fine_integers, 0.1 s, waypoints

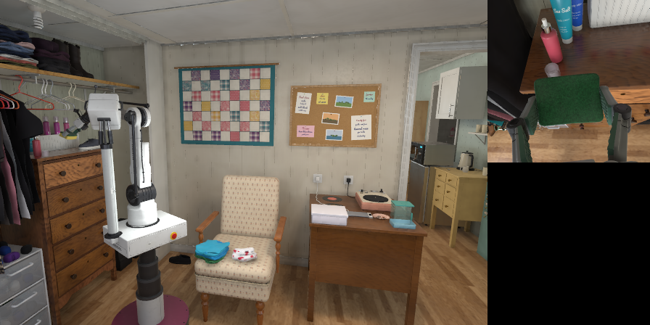R 682 153 1397, 64 45 -62, 58 -82 0, 85. Base. Camera -1501 809 1528, 65 -74 -17, -75 -66 0
68235,15343,139746,-24919,-7886,-12040,8479,0,0,0

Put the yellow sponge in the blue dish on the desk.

66285,15887,141046,-24203,-8272,-12515,8398,-29,3,-5
